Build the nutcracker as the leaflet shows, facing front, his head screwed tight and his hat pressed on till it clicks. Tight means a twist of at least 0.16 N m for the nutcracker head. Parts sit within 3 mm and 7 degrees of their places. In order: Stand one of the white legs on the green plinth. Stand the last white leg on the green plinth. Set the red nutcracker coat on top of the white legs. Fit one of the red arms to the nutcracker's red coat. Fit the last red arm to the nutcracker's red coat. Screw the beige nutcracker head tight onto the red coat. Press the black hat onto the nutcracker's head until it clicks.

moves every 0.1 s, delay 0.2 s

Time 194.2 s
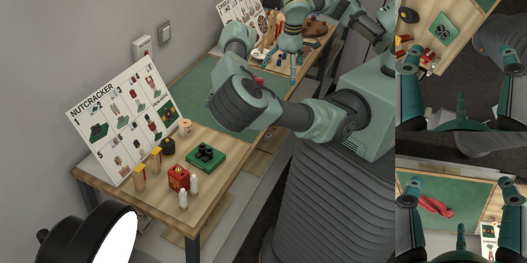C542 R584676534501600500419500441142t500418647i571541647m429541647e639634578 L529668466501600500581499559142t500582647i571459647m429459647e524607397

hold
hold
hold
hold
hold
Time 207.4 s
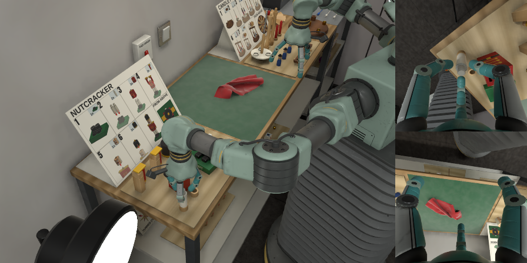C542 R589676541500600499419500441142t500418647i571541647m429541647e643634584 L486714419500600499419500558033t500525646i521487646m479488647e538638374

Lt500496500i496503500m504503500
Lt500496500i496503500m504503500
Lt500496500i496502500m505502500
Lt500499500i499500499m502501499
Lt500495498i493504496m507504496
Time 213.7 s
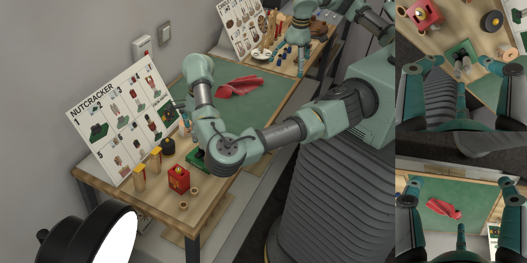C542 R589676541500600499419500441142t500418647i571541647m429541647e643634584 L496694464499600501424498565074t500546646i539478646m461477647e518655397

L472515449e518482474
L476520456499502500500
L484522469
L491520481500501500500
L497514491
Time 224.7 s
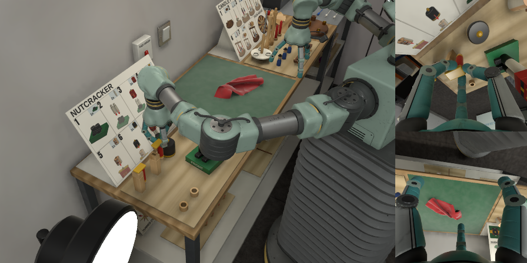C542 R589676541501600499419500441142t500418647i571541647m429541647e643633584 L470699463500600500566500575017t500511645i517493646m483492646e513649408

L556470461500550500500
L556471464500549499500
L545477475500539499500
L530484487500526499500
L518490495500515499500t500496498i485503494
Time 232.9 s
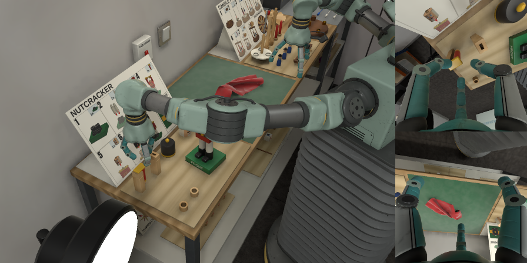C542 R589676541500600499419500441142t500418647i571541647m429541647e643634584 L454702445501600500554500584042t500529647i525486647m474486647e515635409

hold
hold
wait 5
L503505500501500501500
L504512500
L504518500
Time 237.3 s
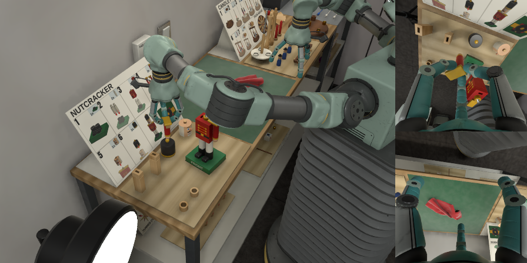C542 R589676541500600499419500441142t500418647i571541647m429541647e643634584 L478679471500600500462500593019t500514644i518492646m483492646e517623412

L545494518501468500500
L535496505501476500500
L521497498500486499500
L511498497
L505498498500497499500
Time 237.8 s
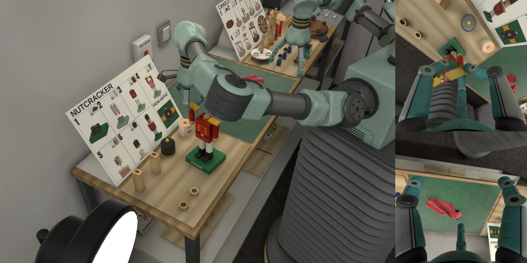C542 R590676541500600499419500441142t500418647i571541647m429541647e643634584 L495677481499600500426499567019t500513644i518492646m483492646e517623413

hold
L502498500
hold
L502500499
L503503498499500500500
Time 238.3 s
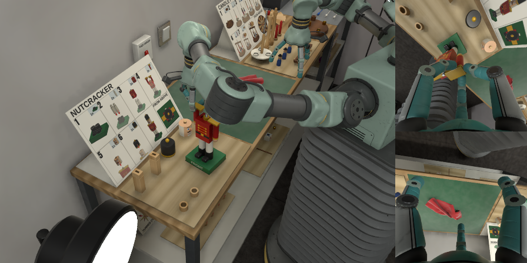C542 R589676541500600499419500441142t500418647i571541647m429541647e643634584 L497677480500600500423500564019t500513644i518492646m483492646e517623412

L503506497
L503509498
L502510499
L502511499
L502511499
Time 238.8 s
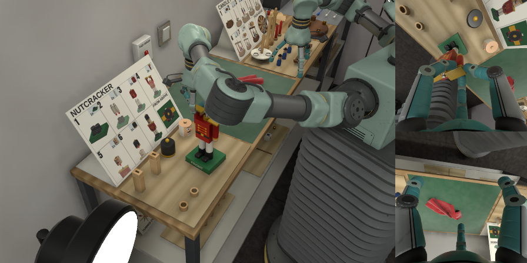C542 R589676541500600499419500441142t500418647i571541647m429541647e643634584 L497680480501600499423501564019t500513644i518492646m483492646e517624412

L502510499m513502494
L502508500
hold
L502501500i487503494
Lm512503495
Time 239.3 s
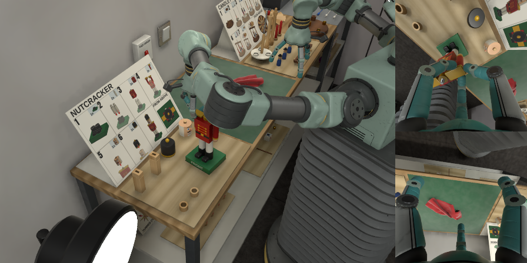C542 R589676541500600499419500441142t500418647i571541647m429541647e643634584 L497684480501600499423501564019t500513644i518492646m483492646e516626412

hold
hold
L501499500t500499500i493502498m506501498
Lt500499500i500500501m501500500
L500499501t500501500i501499500m499499500
L500498501t500503500i502499500m498499500
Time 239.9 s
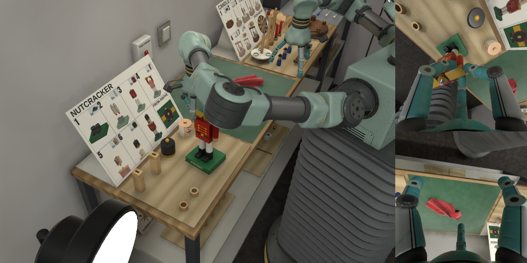C542 R589676541500600499419500441142t500418647i571541647m429541647e643634584 L497684480501600499423501564019t500514644i518492646m482492646e516626412

L499497501t500505500i503498499m497498499
L500494501t500510501i507495500m493495500
L500489500t500519502i513491500m487491500
L501483502500497501500t500521502i514490501m485490501e500494506
L498479510500487501500t500516501e499489515
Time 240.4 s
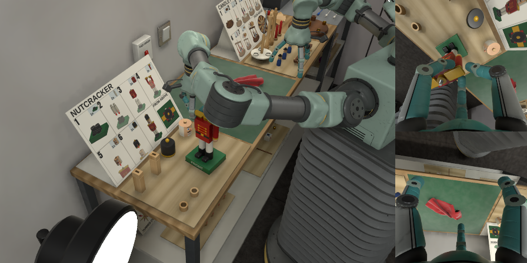C542 R589676541500600499419500441142t500418647i571541647m429541647e643634584 L496684480501600499423501564034t500522645i524488646m477488646e516625413

L494478521500475501500e497485526
L488481537500463500500i502498500e495481542
L484486549500454500500m499499500e493482556
L482492556500449500500i501499500e492487563
L482500556500447501500e493494562
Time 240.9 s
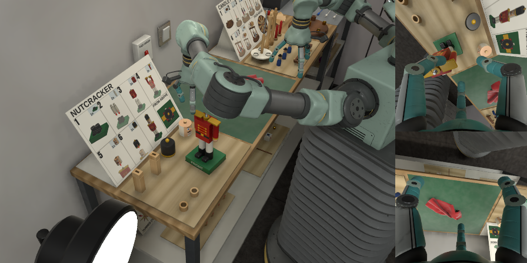C542 R589676541500600500419500441142t500418647i571541647m429541647e643634584 L494676487500600499409500542067t500542646i536479647m464480647e515619423

L485511548500446501500e493504554
L488524538501445501500
L493538525501445501500
L496550515501445501500e493517520
L499559507501446501500e494516514
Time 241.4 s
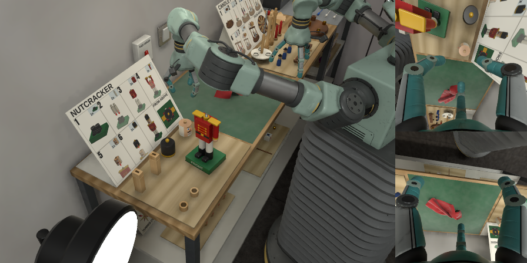C542 R589676541500600499419500441142t500418647i571541647m429541647e643634584 L487680507500600499404500471068t500542646i537479647m464479647e513620442

L501563502501447501500e495513514
L502560500501451501500e496512513
L503554499501456501500e496513513
L502542499501465501500e496514511
L502530499500474500500e497512510
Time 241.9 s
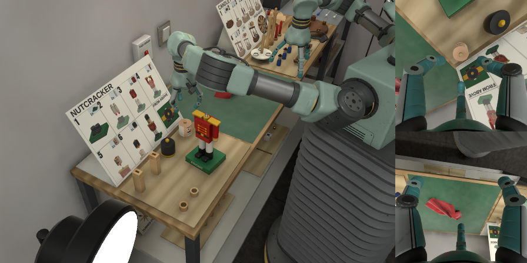C542 R589676541500600500419500441142t500418647i571541647m429541647e643634584 L487703510500600499446500416068t500542646i537479647m464479647e511625447

L502517499500485500500e498508508
Le499504506
hold
hold
hold
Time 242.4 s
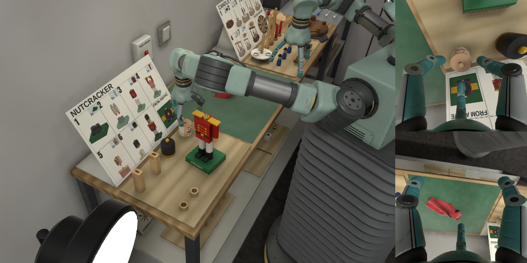C542 R589676541500600499419500441142t500418647i571541647m429541647e643634584 L487714510500600499473499404068t500542646i537479647m464479647e511628448

L501509500501500500500t500496500i496502500m504502500
L501520500e498509509
L502526500t500496500i495503500m504502500e499508512
L502523500t500496500i495503500m504503500e499508513
L502514500t500496500i495503500m504503500
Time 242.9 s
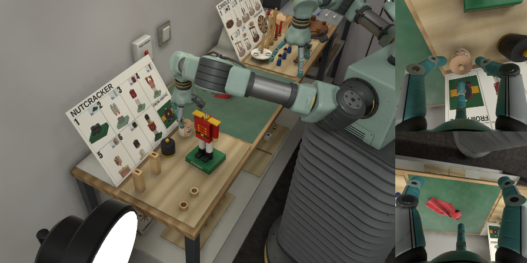C542 R589676541500600499419500441142t500418647i571541647m429541647e643634584 L487719510500600500473500404060t500538646i533481647m467481647e510629449

Lt500496500i495503500m504502500
Lt500496500i495503500m505502500
Lt500496500i495503500m504502500
Lt500496500i498501500m504503500
Lt500498500i496503499m504502499
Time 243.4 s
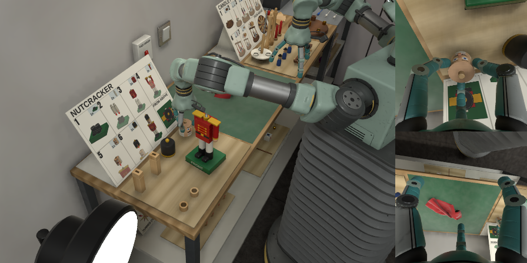C542 R589676541500600499419500441142t500418647i571541647m429541647e643634584 L487722510500600500473500404047t500532647i527484647m473484647e510631451

Lt500492498i487507495m512507496
Lt500486495i480512491m519511492
L502495500t500484493i478513489m521512490
L502488500500502500500t500484494i479512490
L502475500500506500500
L502461500500513500500
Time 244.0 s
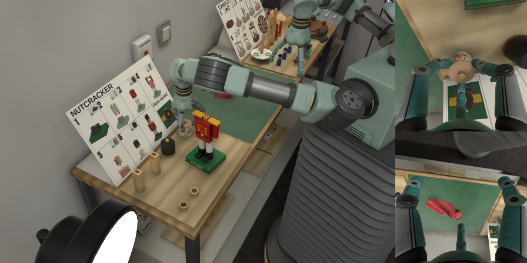C542 R589676541500600499419500441142t500418647i571541647m429541647e643634584 L487722510500600500473500404043t500531646i525485647m474486646e510630451

L501448500500520500500m520510491
L501438499500526500500
L501432499500528501500
L502430499500530500500e511471498
L503429498499530500500e512472498
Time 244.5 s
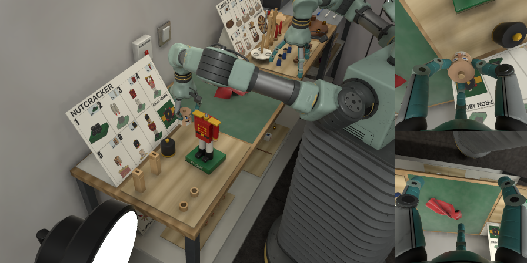C542 R589676541500600499419500441142t500418647i571541647m429541647e643634584 L487703510500600501449501414043t500531646i525485647m474485646e513620448

L504430496499532500500
L509433488500533500500
L514439476500535500500
L522450463500536500500
L527463451500535500500
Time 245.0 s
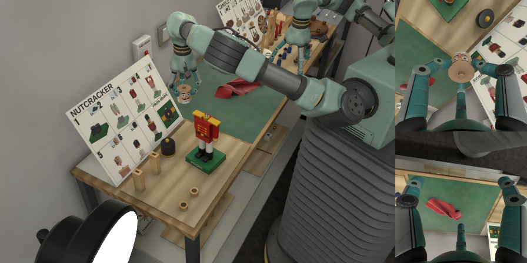C542 R589676541500600499419500441142t500418647i571541647m429541647e643634584 L488677507500600501418500443043t500531646i525485647m474485646e519608443

L531475445500534500500
L533482441499532500500e512502439
L533488442499531500500
L532491445499529500500
L527496454499525500500
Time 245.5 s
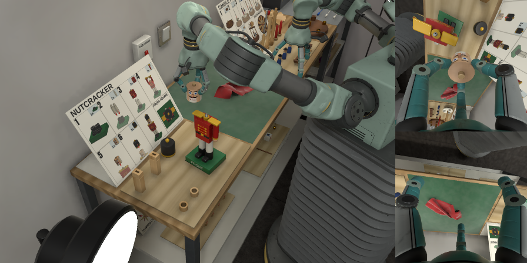C542 R589676541500600499419500441142t500418647i571541647m429541647e643634584 L498666486500600501401500486043t500531646i525485647m474485646e524606419

L521501466499521500500
L513504479499514500500
L507504490499508500500
hold
hold
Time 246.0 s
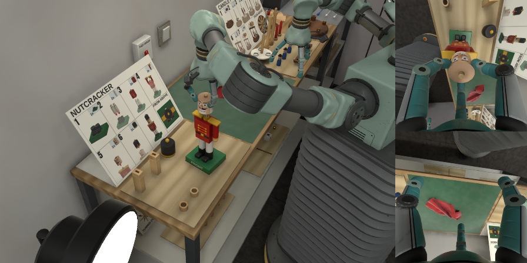C542 R589676541500600499419500441142t500418647i571541647m429541647e643634584 L505667473500600501401500513043t500531646i525485647m474485646e526610405

hold
hold
L503501499500502499500
L503504499500503499500
L503508499
L503509499
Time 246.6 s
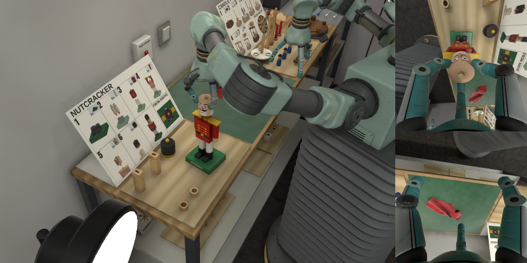C542 R589676541500600499419500441142t500418647i571541647m429541647e643634584 L506667472501600500401501515043t500531646i525485647m474485646e526611405

L502507499i480513490m521509491
hold
L502501500
L502500500
L502500500
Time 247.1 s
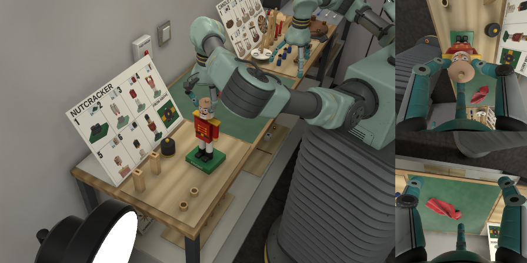C542 R589676541500600499419500441142t500418647i571541647m429541647e643634584 L506670472501600500401501516043t500531646i526486647m475485646e526612404

hold
L502500499
hold
L502500499
L501501499501502500500
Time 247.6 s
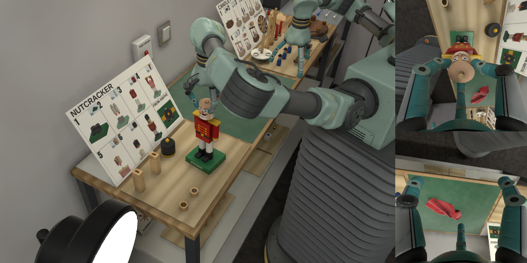C542 R589676541500600499419500441142t500418647i571541647m429541647e643634584 L506671472501600500401501516043t500531646i526486647m475485646e525612404

L501501499501513500500
L501501499500527500500
L501501499500544500500m520511491e498500503
L501501499500557500500
L501501499500566500500
L501501499500570500500
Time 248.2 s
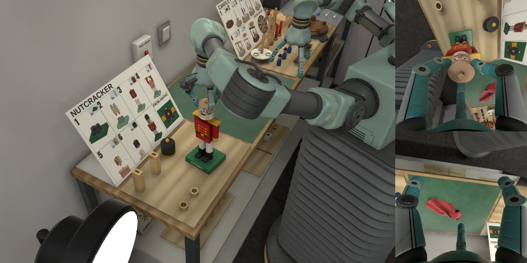C542 R590676541500600499419500441142t500418647i571541647m429541647e643634584 L506671472501600500410501544043t500531646i525486646m475485646e525612404

L502501499500571500500e500498503
L502501499500572500500
L502501499500572500500
L501501499500572500500
L501501499500572500500
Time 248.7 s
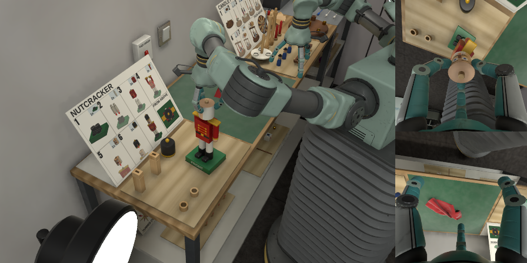C542 R589676541500600499419500441142t500418647i571541647m429541647e643634584 L506671472501600500481500598043t500531646i525486646m475486646e526611405

L501501499500572500500e499499503
L501501499500572500500
L501501499500572500500
L501501499500572500500
L502501499500571500500e499499503
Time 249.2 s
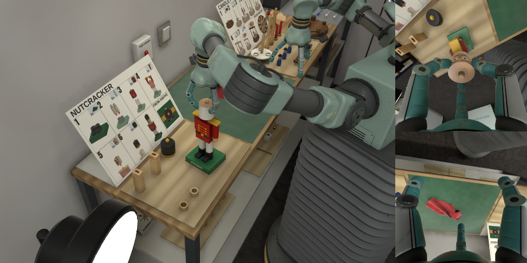C542 R589676541500600499419500441142t500418647i571541647m429541647e643634584 L506671472500600500570500571043t500531646i525486646m475486646e527610405

L502501499500571500500
L502501500500570500500
L501501500500563500500
L502501499500553500500
L502499499
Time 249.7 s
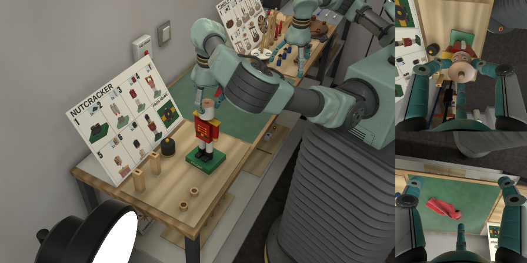C542 R589676541500600499419500441142t500418647i571541647m429541647e643634584 L506671472500600500599500484043t500531646i525486646m475486646e527609405

L502498499500515500500i480512491m521509491
L501497499
hold
hold
L502498500
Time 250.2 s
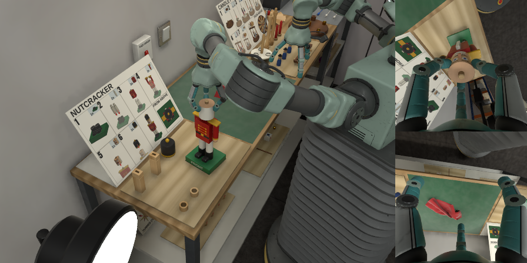C542 R589676541500600499419500441142t500418647i571541647m429541647e643634584 L505671472500600500587500451043t500531646i525486646m475485646e528608405

Le497502503
hold
hold
hold
hold
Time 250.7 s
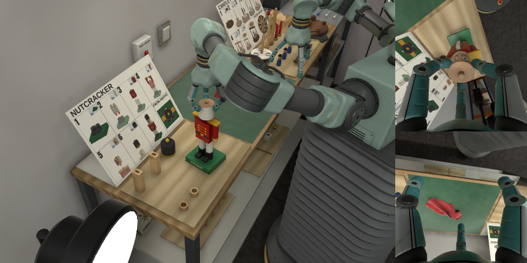C542 R589676541500600499419500441142t500418647i571541647m429541647e643634584 L505671472500600500587500451043t500531646i526486647m475485646e527609405

L502498499500499500500t500492498i489506496m511505496
L502498499500498500500t500499500i499500500m501500500
L502498499500497500500t500501500i501499500m499499500
L502498500500494500500t500503500i502499500m498499500
L502498500500483500500t500504500i502499500m497499500
L502498500500468500500t500506500i506496500m494497500
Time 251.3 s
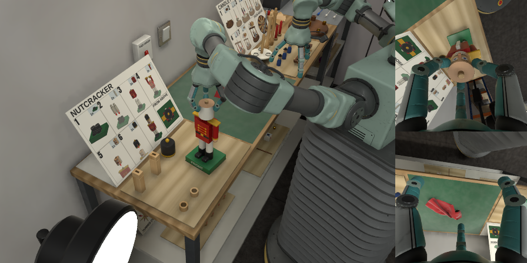C542 R589676541500600499419500441142t500418647i571541647m429541647e643634584 L506671472500600500588500453048t500533646i528484647m473483647e527609405

L502498500500449501500t500504500
L501498499500435501500i503498500m496498500e498502503
L501498499500426501500
L501498500500422500500
L502498500500421500500e497503502
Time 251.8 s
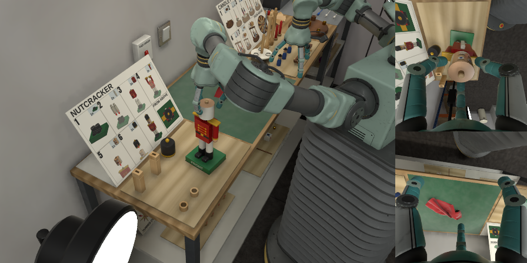C542 R589676541500600499419500441142t500418647i571541647m429541647e643634584 L505671472499600500599501516060t500538646i533481647m467481647e527609405

L502498500500420500500
L502498500500420500500
L502498499501420500500
L502498499501420501500e497504501
L502498499500420501500
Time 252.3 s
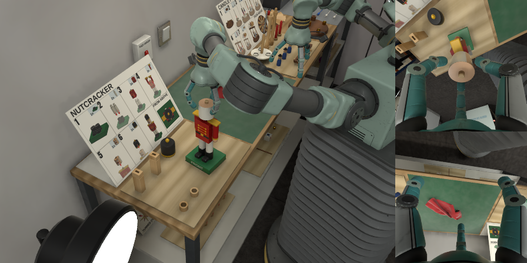C542 R589676541500600499419500441142t500418647i571541647m429541647e643634584 L505671472500600500532500595060t500538646i533481647m467481647e527610405

L502498500500420500500
L502498500500420500500e496503503
L502497500500420500500
L502497500500420501500
L502498500500420501500
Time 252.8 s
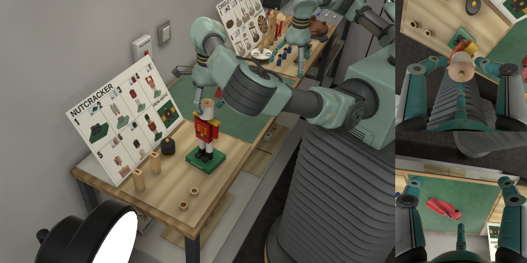C542 R589676541500600499419500441142t500418647i571541647m429541647e643634584 L506670472500600500432500573060t500538646i533481647m467481647e526611405

L502498500500420501500e496505502
L502498500500420500500
L501498500501420500500
L501498499501420500500
L501498499500422501500
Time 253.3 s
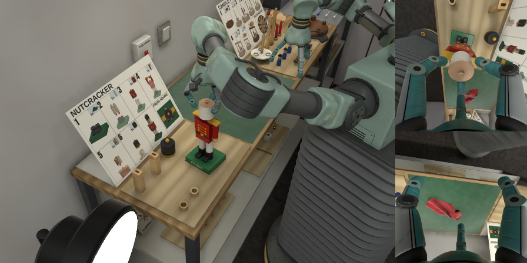C542 R589676541500600499419500441142t500418647i571541647m429541647e643634584 L506670472500600500403500474060t500538646i533481647m467481647e525613404

L502498499500430500500e497504502
L502498500500442500500
L502498500500461500500
hold
hold
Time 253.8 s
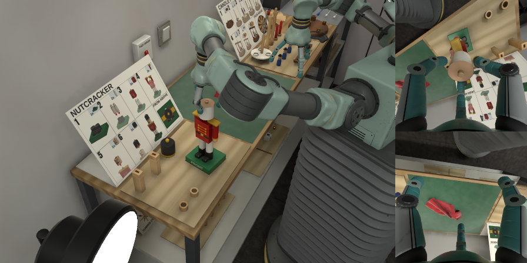C542 R589676541500600499419500441142t500418647i571541647m429541647e643634584 L505670472500600500460500408060t500538646i533481647m467481647e524614404

hold
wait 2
Lt500492500i492505499m507505500
Lt500488500i489506499m510506500
Lt500489500m510506500
Lt500497499i495503498m505503498
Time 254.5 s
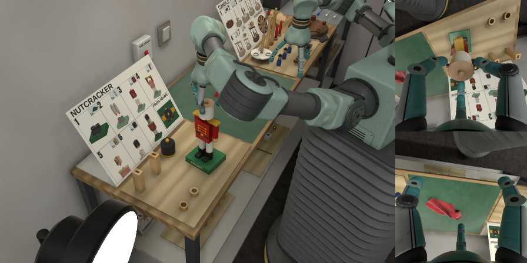C542 R589676541500600499419500441142t500418647i571541647m429541647e643634584 L506670472500600499467499406052t500534646i529483647m470483647e524614404

Lt500492496i487508494m512507494
Lt500486493i480512490m519511490
L502499500t500485494i480511491m519511491
L502500500501500500500m519510492
L502501500501507500500
L502501499501520500500
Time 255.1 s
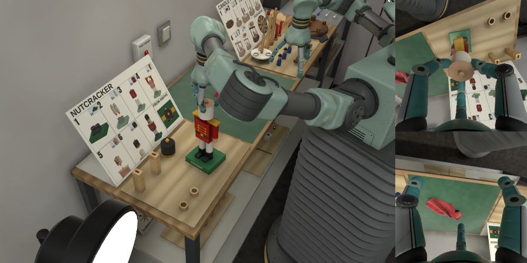C542 R589676541500600499419500441142t500418647i571541647m429541647e643634584 L505670472500600499466499406043t500530646i526485646m474486646e524614404

L501501499500538500500
L501501499500555500500e500499501
L501501500500566500500
L502501500500572500500
L502501500500574500500
